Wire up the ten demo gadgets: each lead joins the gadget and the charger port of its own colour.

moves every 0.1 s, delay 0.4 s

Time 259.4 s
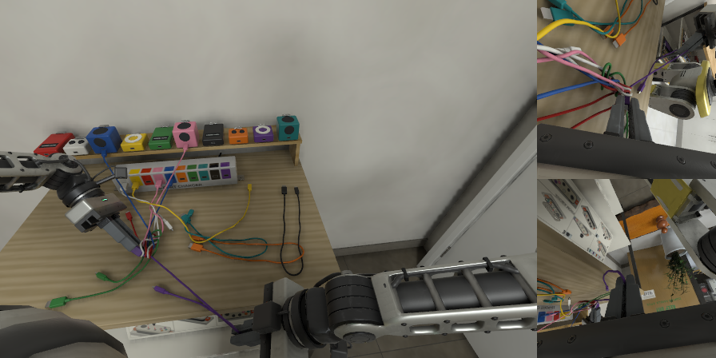C542 R486615273428569503495499400002e591547263 L428614314566565462509443419008e383534278 E525542

R500501501 L500500497512506497500
hold
hold
hold
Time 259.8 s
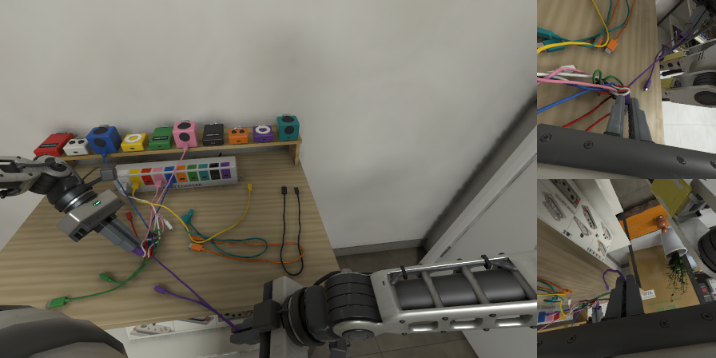C542 R486615273428569503495499400002e591547263 L428614314567569473493470405008e380532271 E525542

R497500506500497500500 L499501497491488500500e497501494
R493500513500494500500e485485512 L498501496484475499500
R490500517501493500500e488498507 L498501496481470499500
R490500516501493501500e493513501 L499500496481470499500e496497486
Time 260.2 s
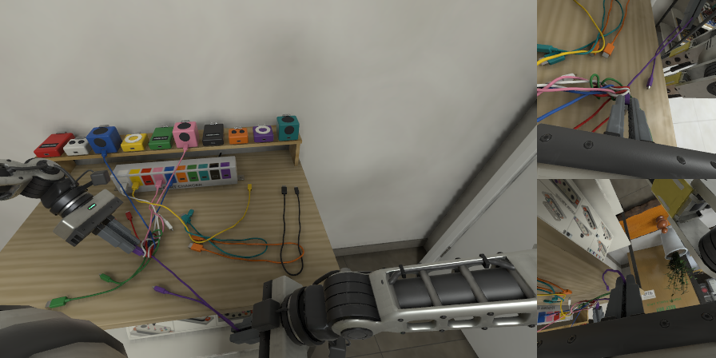C542 R486615273428569503495499400002e591547264 L428614313567570476489477403008e380532270 E525542

R491500515500493501500e494518499 L500500496481470499500e497498483
R491499515500493501500e493518499 L499500496480469499500
R490499515500493501500e490517500 L499500496480469499500
R491500516500493501500e488515501 L499500496481470499500
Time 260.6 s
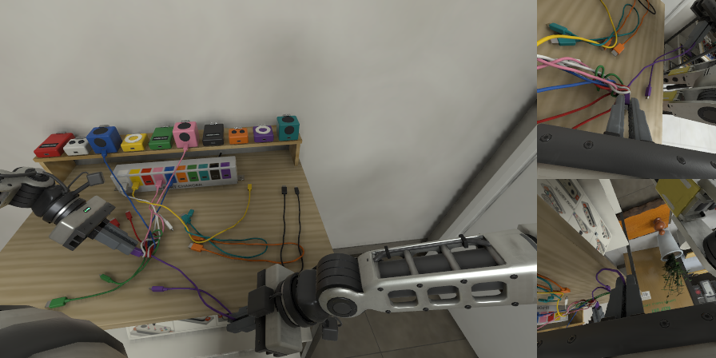C542 R483616279428569497504500400002e586546267 L427614313574566485520457412008e379531266 E525542

R491500516500493501500e485514502 L499500496481470499500
R491500515500493501500e483512503 L500499496481469499500
R491500515500493501500e482509504 L500499496481469500500
R491500514500494501500 L500499496482472500500
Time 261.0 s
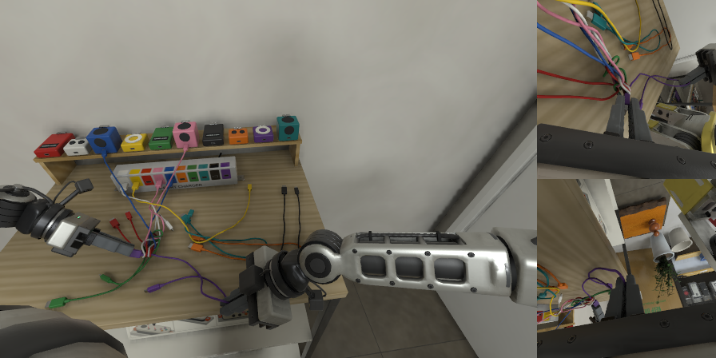C542 R479615285428568489514499401002e581554267 L427614312578563502553437444008e377529258 E525542

R494500509 L500500497488482499500
R498500503500499500500
L499500499
hold
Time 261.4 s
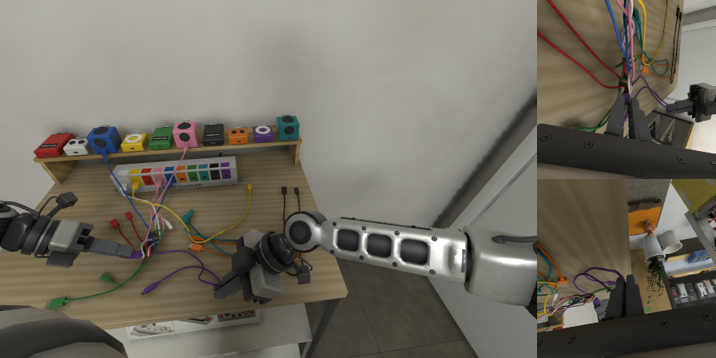C542 R475615292428567481525499403002e574558268 L426614310573565519568427490008e377523252 E525542

hold
hold
hold
hold
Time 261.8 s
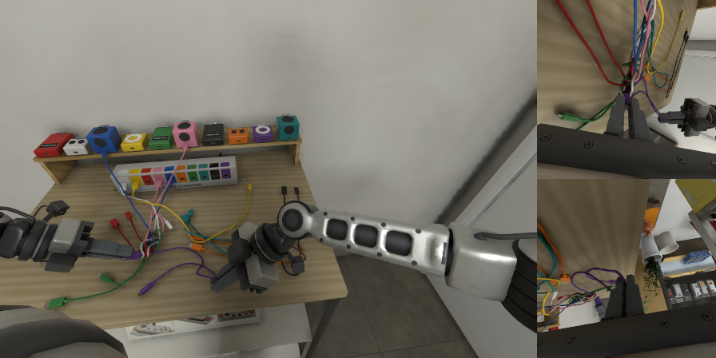C542 R474615294428567480527499404002e572558268 L426614310572566522567426502008e377523252 E525542

L500500498
L500500496499499500500
L500500494
L500500493500499500500
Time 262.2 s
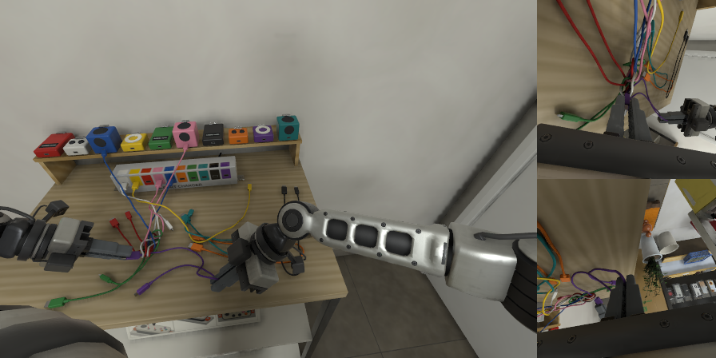C542 R474615293428567480527499404002e572558268 L426614310572566522567426502008e377523252 E525542

L500499492
L501499492499500500500
L501500491498500500500
L501501490498500500500
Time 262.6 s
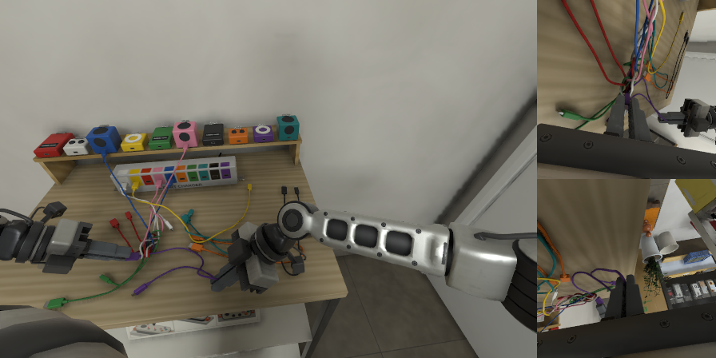C542 R474615293428567480527499404002e572558268 L426614309571566524567426503008e377522250 E525542

L500500490
L501500490499500499500
L501500490
L501500490
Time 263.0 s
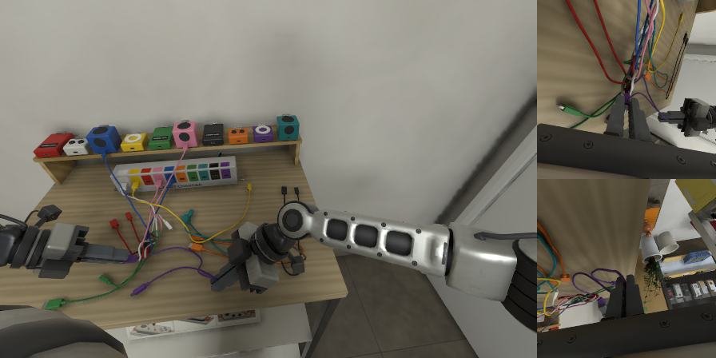C542 R474615293428567480527499404002e572558268 L426613307570566526568426504008e377521247 E525542

L501500489498501500500
L500500500500500500500
L501500502499501500500
hold
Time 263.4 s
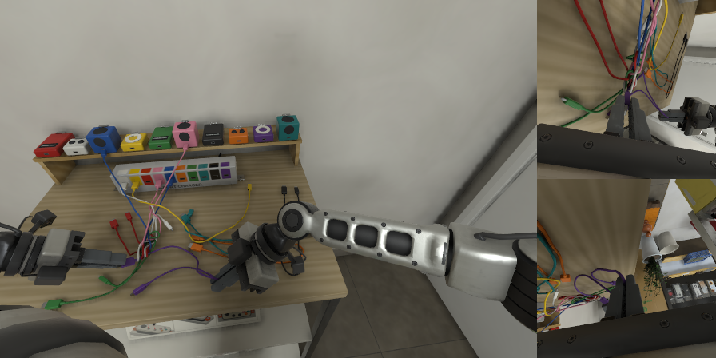C542 R474615293428567480527499404002e573558268 L426613305570566528567426505008e377521245 E525542

hold
L500500500
hold
hold
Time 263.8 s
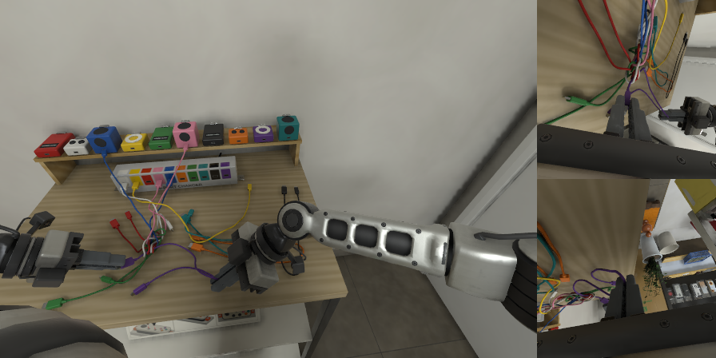C542 R474615293428567480527499404002e573558269 L426613304570566527567426505008e377521246 E525542

R499499497500502500500 L497499497499501498500
R498498494500505500500 L493498493499502497500
R498498493500506500500 L490498491500502497500
R498498493500506500500 L490498491501502498500
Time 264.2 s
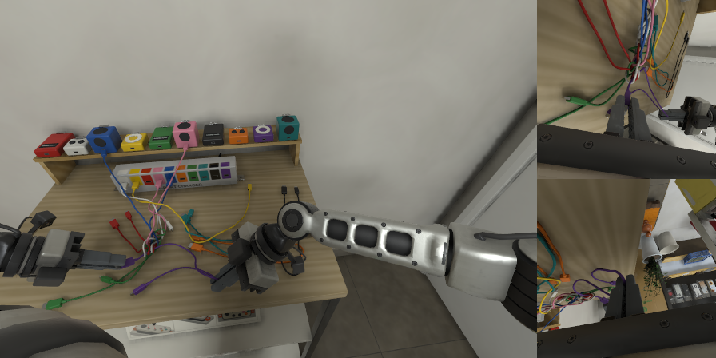C542 R474615293428567480527499404002e572558268 L426613304570566527567426506008e377521246 E525542

R498498493500506500500 L490498491501502498500
R498498493500506500500 L490498492501503497500
R498499493500507500500 L488498495503505497500
R497498493500507500500 L487499500505507497500
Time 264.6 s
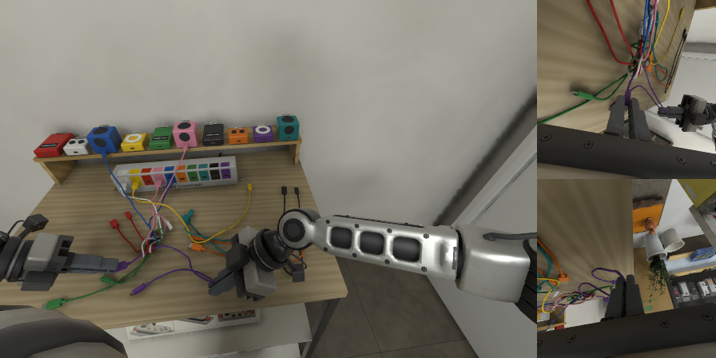C542 R473614291427567485519499402002e575556268 L422612301573563525564424504008e377521243 E525542

R497498493500506500500 L486500502506508497500
R497498493500506500500e497480506 L486500502507508497500
R498498493500506500500 L486500501508508497500
R498498492500505500500 L487500502507508498500
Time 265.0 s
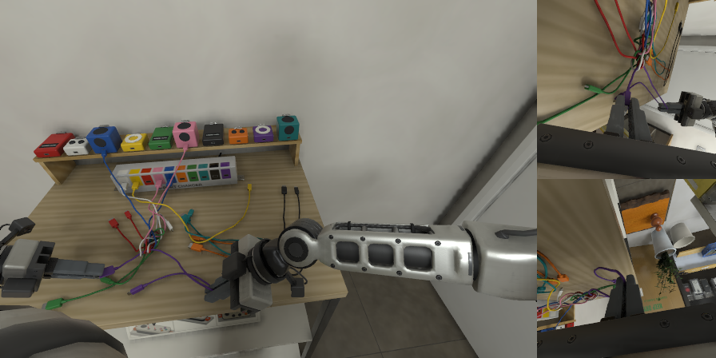C542 R472613288426567493509499400002e577552269 L417612299578559522561421496008e377523242 E525542

R499499494500503500500 L491500501504505499500
hold
hold
L500500500500500500500
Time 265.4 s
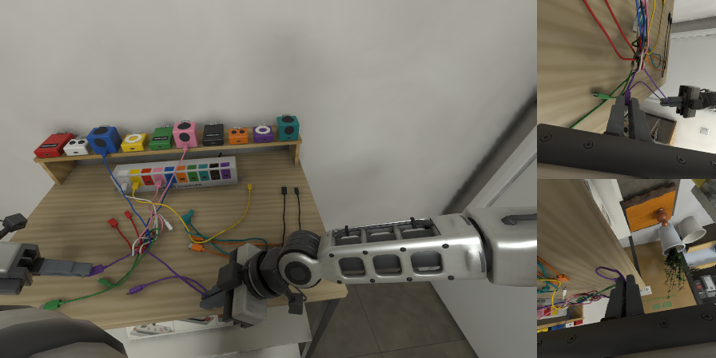C542 R471613285426567499500499400002e575543272 L411612300583553518556420480008e377528244 E525542

R500499500
hold
hold
hold
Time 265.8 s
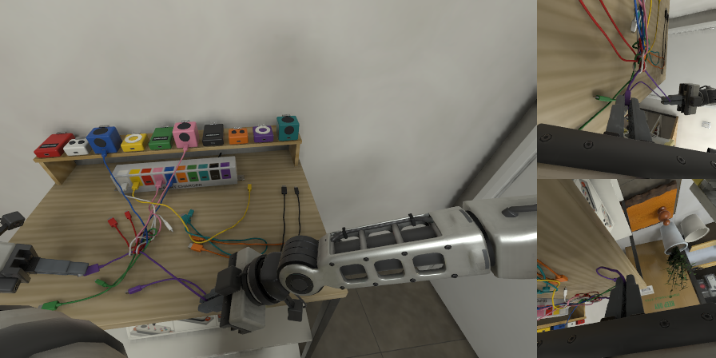C542 R471613284426567500499499400002e574541272 L410612300583553518556420478008e377528244 E525542

R501500499
R502500498500501500500 L501500500499501500500
R503499496 L503500501
R503499495 L503500502499501500500
R504499495e506501498 L503500502499501500500
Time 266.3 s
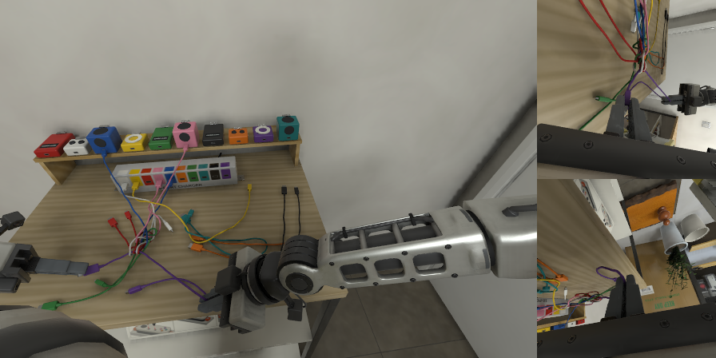C542 R471613284426567500499499400002e574541272 L410612300583553518556420478008e377528244 E525542

R504499495500501500500e508505497 L503500501498501499500
R503499495e508504497 L503500501
R504499495e505501498 L503500501499501500500
R504499495e506500498 L503500502498501500500
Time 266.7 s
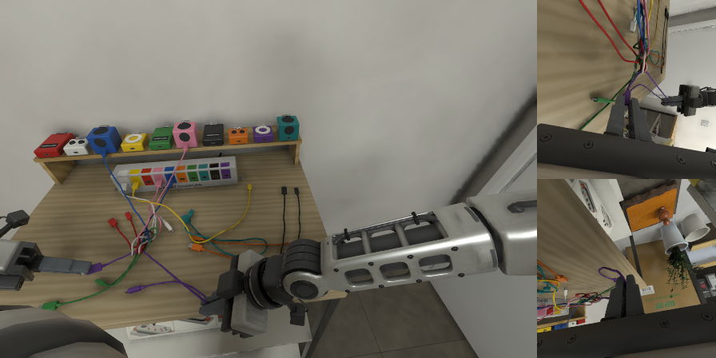C542 R472612282426567501498499400002e575539272 L412612301584553516555419479008e377528246 E525542

R505499495500501500500e505501498 L503500502
R505499495e507503497 L502500501499500500500
R505499494e507502497 L502500501499501500500
R504499494 L503500501498501500500
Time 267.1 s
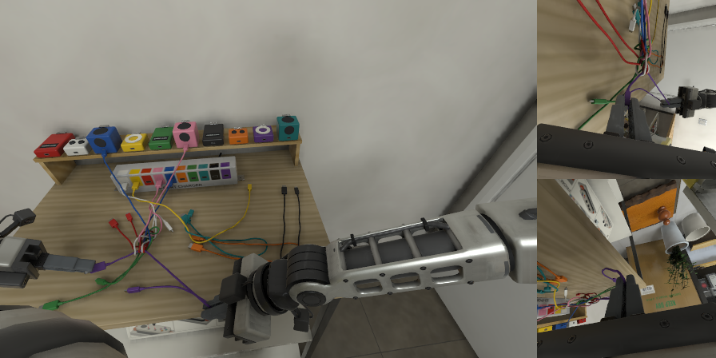C542 R473612280426567502497499400002e577540271 L413612302584552513554418480008e377529248 E525542

R504499494500501500500 L502500501498501500500
R505499493 L502500501
R506499493 L502500501499501500500
R506500493 L502500501498501500500
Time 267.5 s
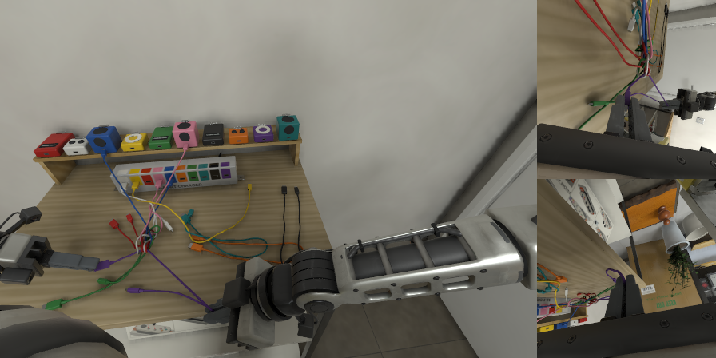C542 R475611279426567503496499400002e579541270 L415612302585551511553417481008e377529250 E525542

R506500492499500499500 L501500501
R506499492 L501500501499500501500
R499500501500500500500 L499500499
hold
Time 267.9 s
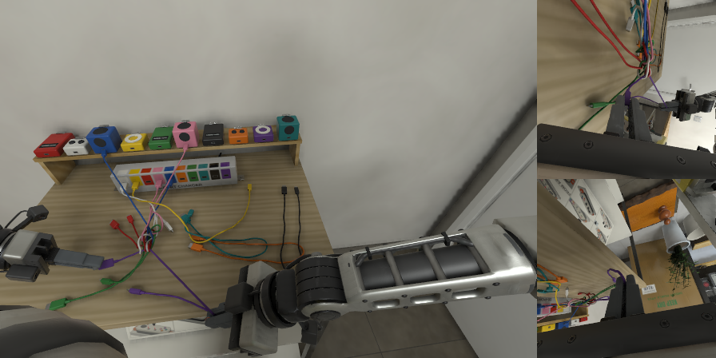C542 R476611277426567504495500400002e582544269 L417612303586551509551416482008e377529252 E525542

L497500498500500500500
hold
hold
hold
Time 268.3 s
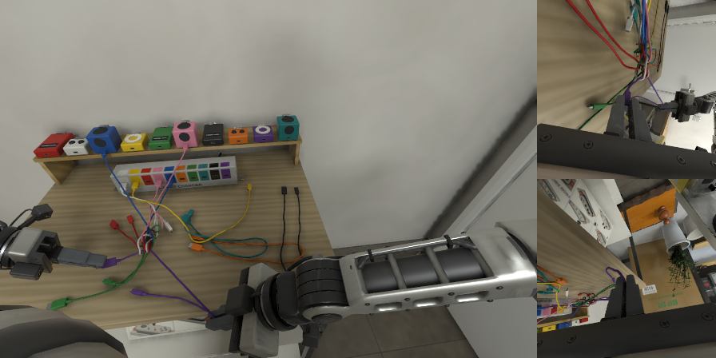C542 R476611277426567504494499400002e582544269 L417612303586551509552416482008e377529252 E525542

R503502511500503500500 L497504503498501502500
R504504524500506499500 L496507506496502503500
R505505530500507499500 L496508508495502504500
R504505530500507499500 L496507507496502504500
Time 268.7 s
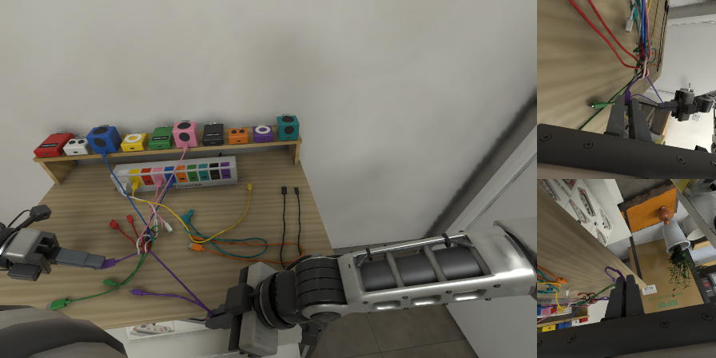C542 R476611277426567504494499400002e582544269 L417612303586550508551416482008e377529252 E525542

R503505530500506499500 L496507506496502503500
R503505530500506499500 L497507507496502503500
R504505530500507500500 L497507507496503503500
R504505529500507500500e494501502 L497507507496503503500
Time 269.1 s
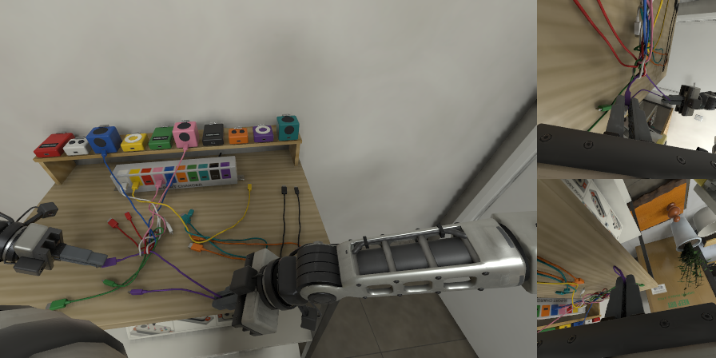C542 R477613289427568510485499401002e581543270 L415615306583555503555418486008e377530258 E525542

R504504530501507499500e492500503 L496507507496502503500
R504505530501507499500e491503503 L496508507496502503500
R503505530500507499500 L496508507496502503500
R503504528500507499500 L497507506496502503500
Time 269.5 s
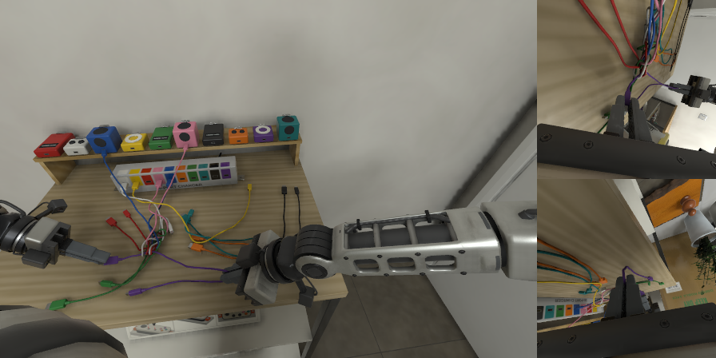C542 R479615301429568517476499403002e577543271 L414618309581559496558419489008e378531265 E525542

R503503517 L498505503
hold
L500500500
hold
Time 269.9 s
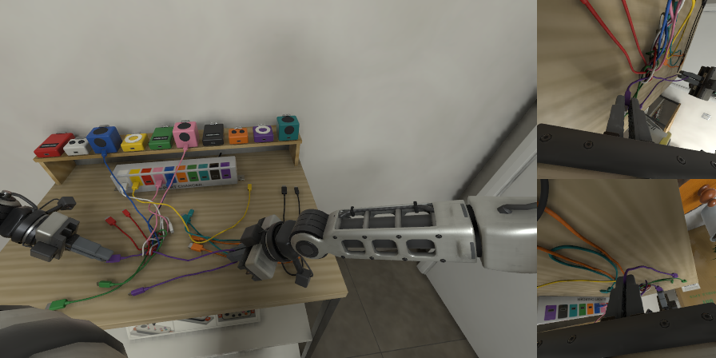C542 R480617314432570524466500406002e574545272 L412621312578562490561421492008e380533271 E525542

hold
L500500500500500500514
hold
hold
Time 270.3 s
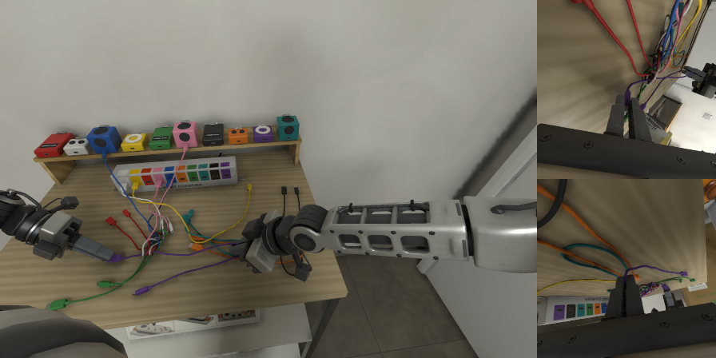C542 R481618315433570525465500406002e574545272 L412622312578562490561421492008e380533272 E525542

hold
hold
hold
L499499500
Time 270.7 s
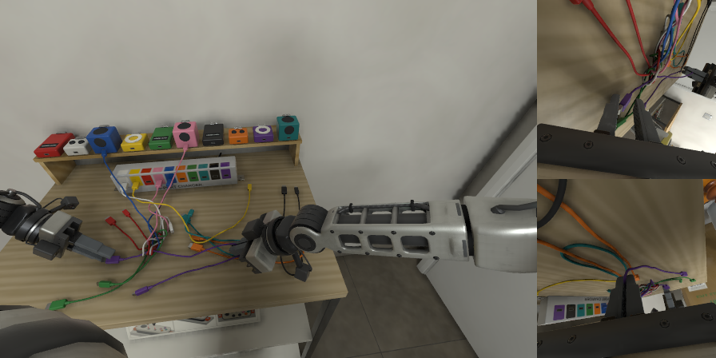C542 R481618315433570525465500406002e574545272 L412622312578562490561421492022e380533272 E525542

L496496500
L493493501
L491492501
L491492501
L491492501
L492491501500501500500
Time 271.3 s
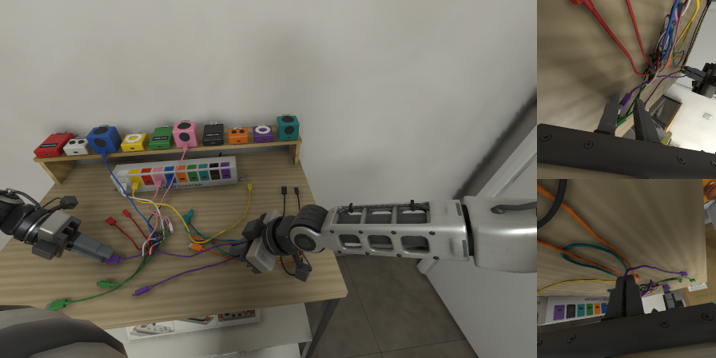C542 R481618315433570525465500406002e574545272 L411620312578562489561421492022e380533271 E525542

L500492500502505500500
L507493497505510500500
L511494497510520500500
L510495497514529501500
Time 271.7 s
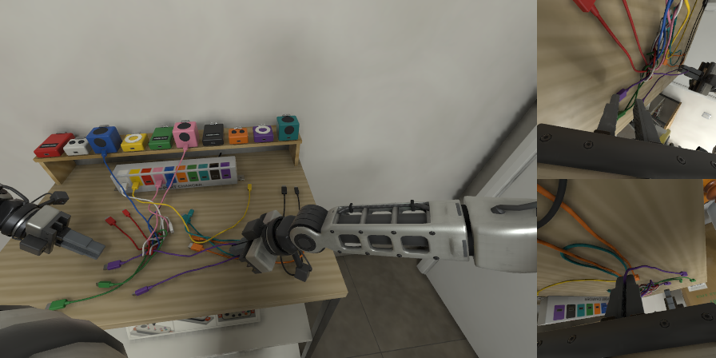C542 R481618315433570525465500406002e574545272 L407617313578562489561422492022e380532270 E525542

L509497498516533501500
L508497498516534501500
L508497498516534501500
L508498498516534501500
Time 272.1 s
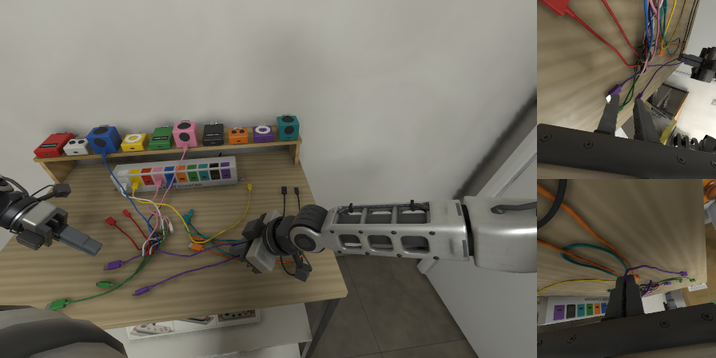C542 R481618315433570525465500406002e574545272 L410614312574564479558424470022e380532270 E525542

L508498499516534501500
L508498499516534501500
L508499500517533501500
L508499500517533500500
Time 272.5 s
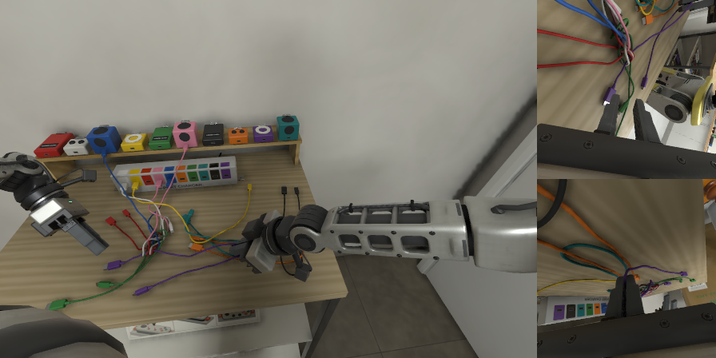C542 R481618315433570525465500406002e574545272 L413613311557573462533437429022e381532273 E525542

L508498500516534501500
L509499500516534501500
L510499500516533501500
L510499500516533501500
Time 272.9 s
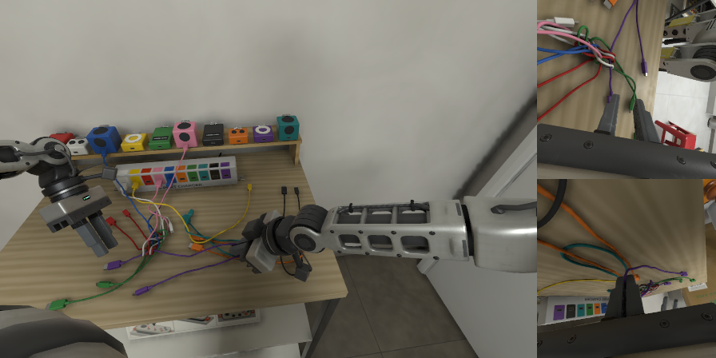C542 R481618315433570525465500406002e574545272 L416612311535584458491459409022e380531272 E525542

L510499501516533501500e497500494
L511499501516533501500e498502494
L513499501516534501500
L514499501516533501500
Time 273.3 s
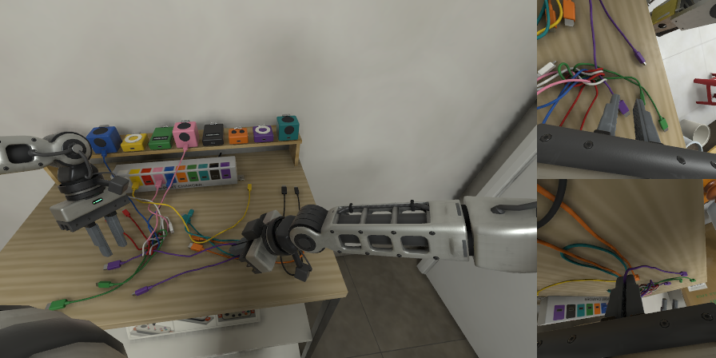C542 R481618315433570525465500406002e574545272 L420612311514594467446480418022e380530271 E525542

L514500501515530500500
L514500502512526500500
L511500501509519501500
L508500501506512500500
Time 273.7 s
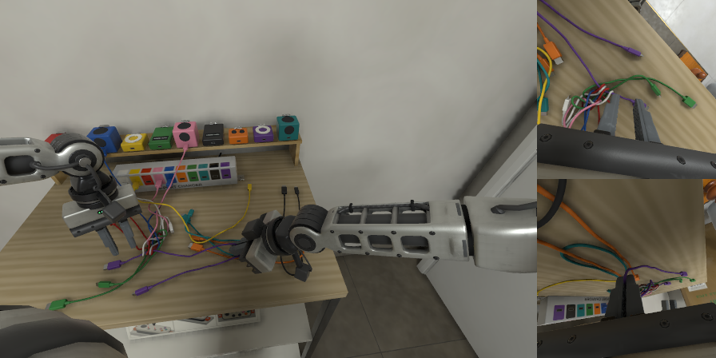C542 R481618315433570525465500406002e574545272 L426611311500599488412494452022e379530268 E525542

L504500500503506500500
hold
L500500500
hold
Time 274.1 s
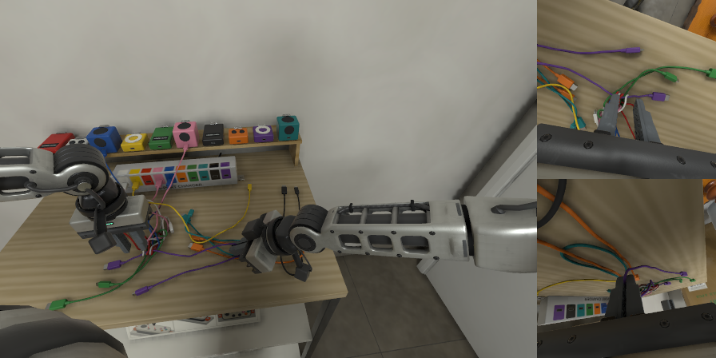C542 R481618315433570525465500406002e574545272 L431611312498600505401499485022e379529267 E525542

L500500501500500500515
L500504504499501500500
L499509507497503500500
L499515510495507500500
L499519511494510499500
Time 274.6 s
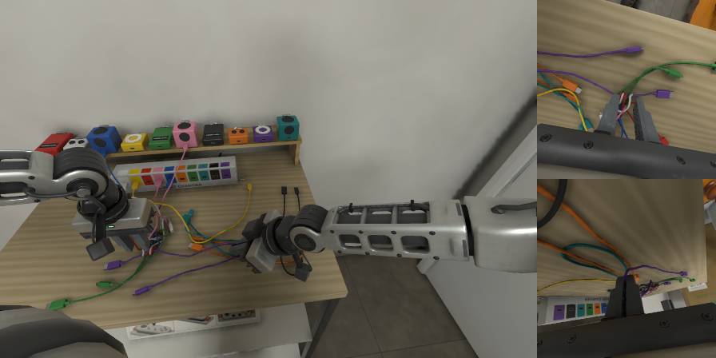C542 R481618315433570525465500406002e574545272 L432611312498600507401499488022e379529268 E525542

L499520509494511499500
L499518506495510500500
L499513503497506500500
L500508502498503500500
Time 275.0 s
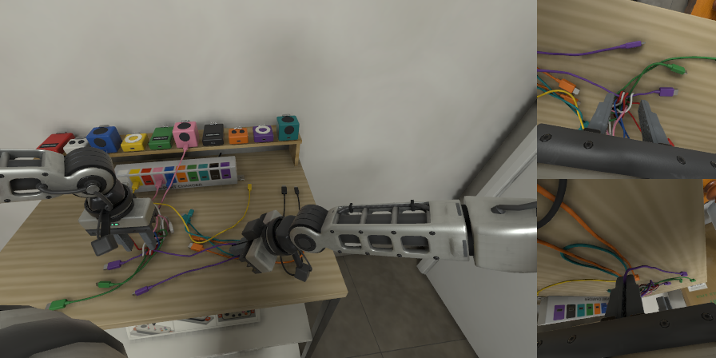C542 R481618315433570525465500406002e574545272 L431616315499600502400499495037e381531274 E525542

L500504501
L500502500
L499500500500500500500
L500500500
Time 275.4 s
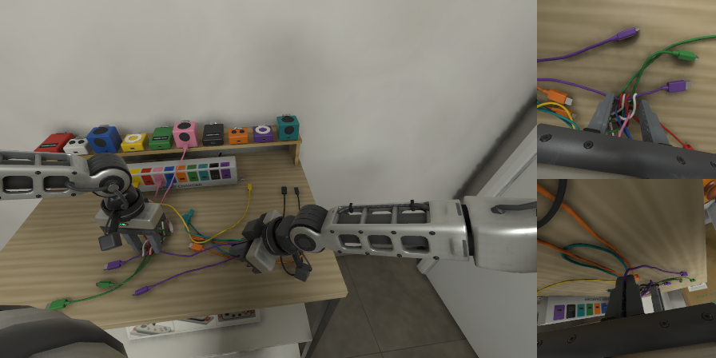C542 R481618315433570525465500406002e574545272 L431623317499600495400500507037e383533279 E525542

L500500500
hold
hold
L500499499507500500463
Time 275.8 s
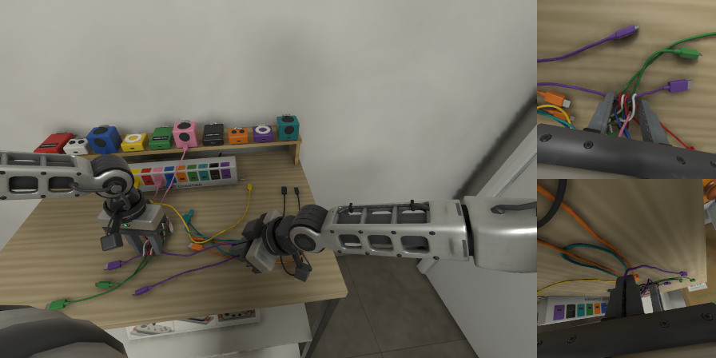C542 R481618315433570525465500406002e574545272 L431623318499600494400500508037e383533280 E525542

L501499498513500499500
L501499498509500499500
hold
hold
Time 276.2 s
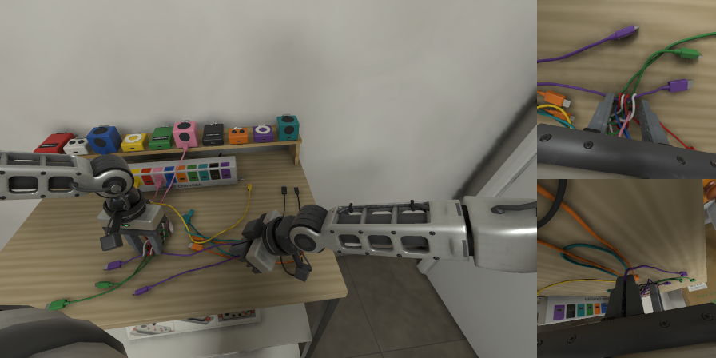C542 R481618315433570525465500406002e574545272 L431623318499600496400500508037e383533278 E525542

hold
hold
L499496499504498491500
L499492499507495483500e487492463
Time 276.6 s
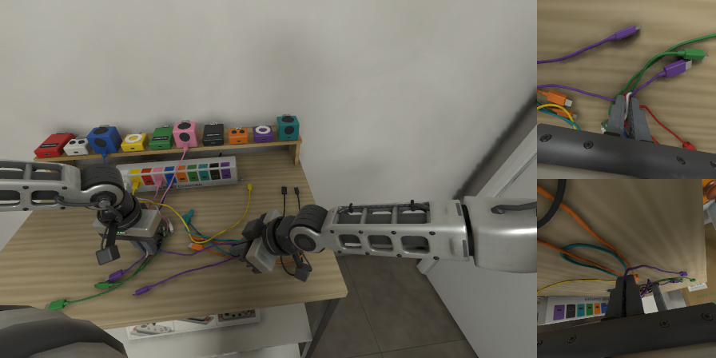C542 R481618315433570525465500406002e574545272 L431623317500600506400500508008e382532276 E525542

L498490498508494479500e489492458
L499490499508494479500
L497490499509494480500
L498490499508494480500
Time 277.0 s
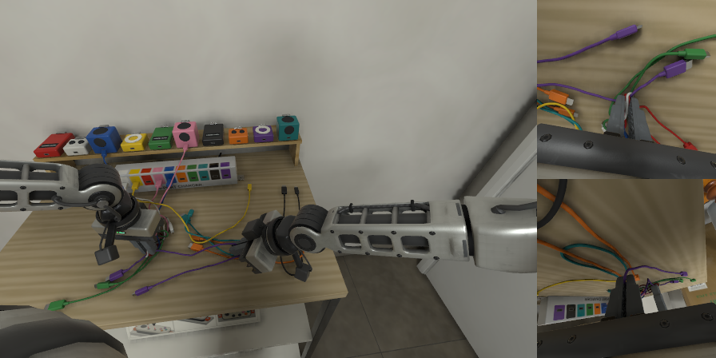C542 R480618315433570525465500406002e574545272 L431622317508599510400508506007e379530268 E525542

L498492499506495484500
L498495500505496489500
L499497500504497492500
L497496500503497493500e499518475
